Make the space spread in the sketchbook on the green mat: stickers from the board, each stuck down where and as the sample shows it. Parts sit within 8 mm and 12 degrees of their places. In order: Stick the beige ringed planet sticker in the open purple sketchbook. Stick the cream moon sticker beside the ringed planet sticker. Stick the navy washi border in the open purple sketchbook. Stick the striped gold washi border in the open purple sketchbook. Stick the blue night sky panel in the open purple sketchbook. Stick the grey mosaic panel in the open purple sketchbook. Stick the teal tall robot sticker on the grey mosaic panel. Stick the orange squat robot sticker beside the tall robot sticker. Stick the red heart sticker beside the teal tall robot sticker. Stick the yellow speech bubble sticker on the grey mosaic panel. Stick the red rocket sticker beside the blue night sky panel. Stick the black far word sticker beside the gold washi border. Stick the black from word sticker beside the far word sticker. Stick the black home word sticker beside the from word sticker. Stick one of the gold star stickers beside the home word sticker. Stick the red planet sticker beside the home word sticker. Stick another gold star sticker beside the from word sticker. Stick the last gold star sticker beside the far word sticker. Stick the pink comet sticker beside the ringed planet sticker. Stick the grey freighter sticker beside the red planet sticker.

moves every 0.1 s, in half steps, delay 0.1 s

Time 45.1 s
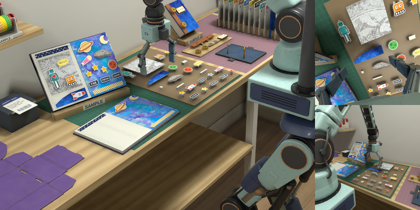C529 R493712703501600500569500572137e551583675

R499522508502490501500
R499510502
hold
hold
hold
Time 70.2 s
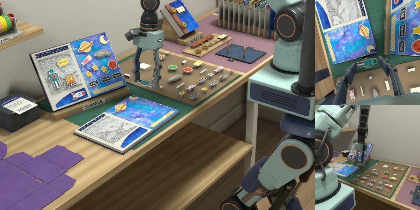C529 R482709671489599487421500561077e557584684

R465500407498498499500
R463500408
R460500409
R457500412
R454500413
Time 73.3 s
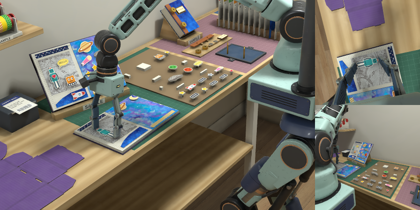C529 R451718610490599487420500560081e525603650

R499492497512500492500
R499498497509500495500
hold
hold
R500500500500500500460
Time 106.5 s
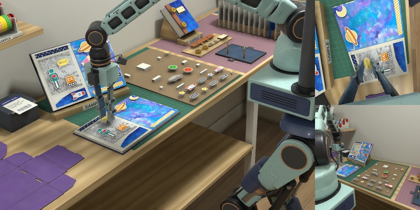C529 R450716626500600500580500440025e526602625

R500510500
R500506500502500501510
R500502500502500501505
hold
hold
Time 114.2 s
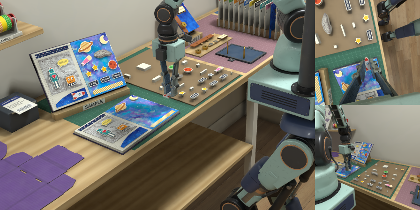C529 R502709650501600501579500438017e556570637

R451500416
R449500420499498502500
R449500420
R450502418
R448506417
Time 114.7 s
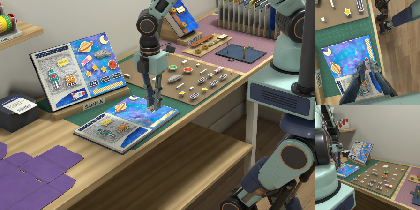C529 R490708630501600501580500440017e549575626

R455512427
R463516439499498502500
R474520459
R484522476
R494516489
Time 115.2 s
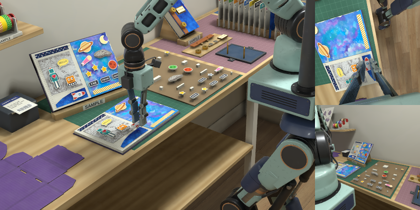C529 R478712611500600501580500440017e543583616

R497508497
hold
hold
hold
R500508500
R500518500
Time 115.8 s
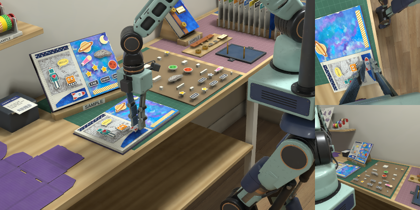C529 R477714610500600500580500440017e541585616

R501520498498500499500
R501516498
R500512500
R500508500500500500510
R500504500500500500505
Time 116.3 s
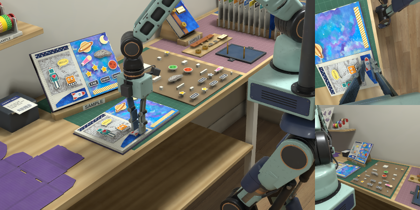C529 R477719610500600500580500440017e539587616

hold
hold
hold
hold
hold
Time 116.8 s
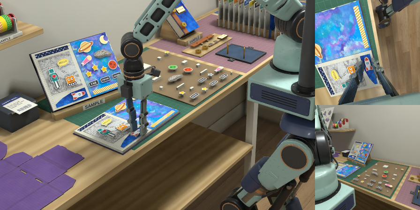C529 R477719610500600500580500440026e539587616

hold
R500498500
R500490500
R500484500
R500486500
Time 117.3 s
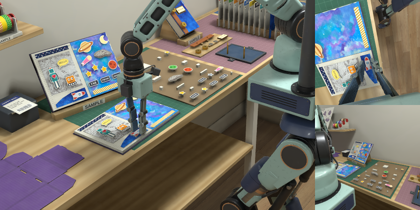C529 R477718610500600500580500440022e539587616

R500492500
hold
R500500500
R500500500500500500478
hold
hold
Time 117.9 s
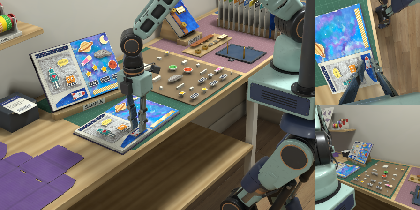C529 R477716610500600500580500440022e540586616

hold
hold
hold
R500504500
R500510500
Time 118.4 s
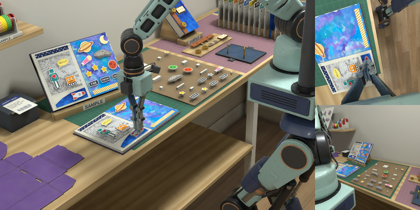C529 R477716610500600500580500440000e540586616

R500514500
R498514499
R498510499
hold
hold
R500494500
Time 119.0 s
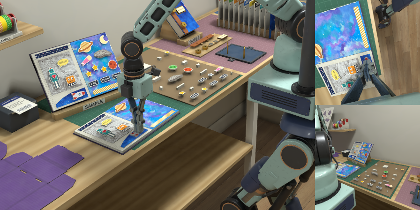C529 R477719610500600500580500440000e539587616

R501480503500500500522
R509468510
R517464522
R534468543
R551474560
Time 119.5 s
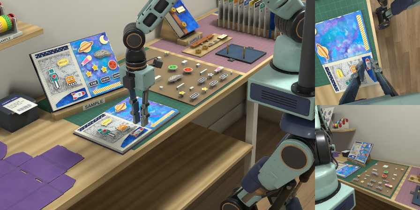C529 R480712613500600500580500440027e543583617

R561482576
R567488582501502498500
R569494583
R568498581
R566500580
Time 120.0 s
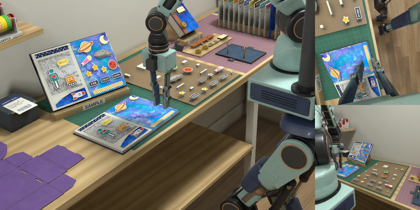C529 R498708635500600500580500440028e553572628

R566500580
R567500582501502498500
R567500582
R567500582
R567500582
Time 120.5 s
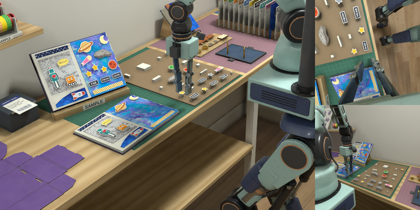C529 R517708657500600499579499439028e562566639

R567500582
R567500582500502500500
R565500582
R570500581
R568502581
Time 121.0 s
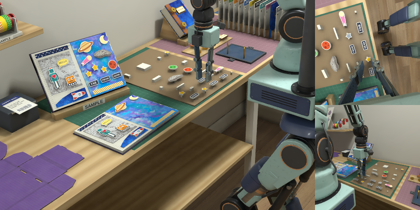C529 R536708680500600499579500438028e570563650

R564506579
R560510575503502499500
R550514562
R536518543
R521518526
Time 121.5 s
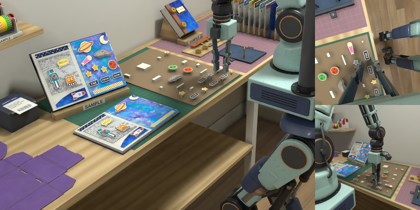C529 R553711700500600500578500438028e573564661

R510512513
R501506503
hold
hold
hold
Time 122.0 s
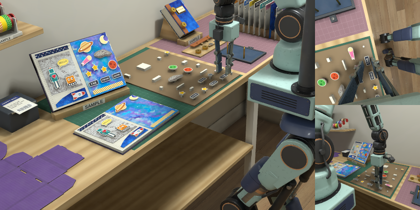C529 R554713702500600500578500438028e572566665

R500512500
R500524500
R500526500
R500518500
R500510500
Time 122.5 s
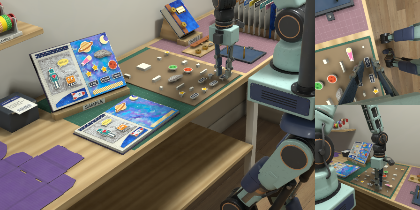C529 R555718702501600500578500438028e570568667

hold
hold
R501500498500500500484
hold
hold
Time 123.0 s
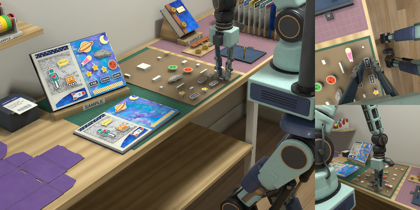C529 R555718702500600500578500438026e569569669

hold
R500496500
R500484500500500500495
R498474499
R492470492
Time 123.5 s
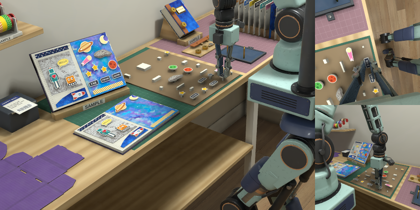C529 R555716702500600500578500438016e570568667

R482470481
R464474461
R448480443e503490462
R437486432498498499500e496494464
R433490428e485498463
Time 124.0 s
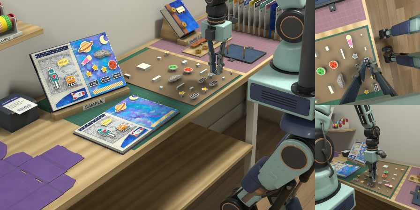C529 R545709692501600501578500438016e572564658

R428496424
R429500422
R431500426499498502500
R431500426
R430500425
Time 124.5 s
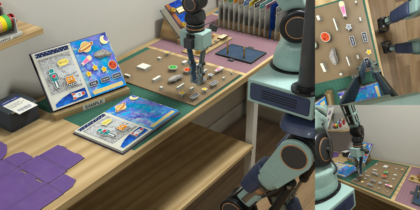C529 R525708671501600500579500439016e566565647

R430500425
R428500424
R430500425500498500500
R430500425
R430502425
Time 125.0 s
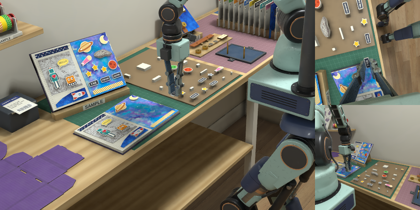C529 R506708650501600500580499439016e558569637

R430504425
R430506425499498502500
R439512433
R449518446
R462522460
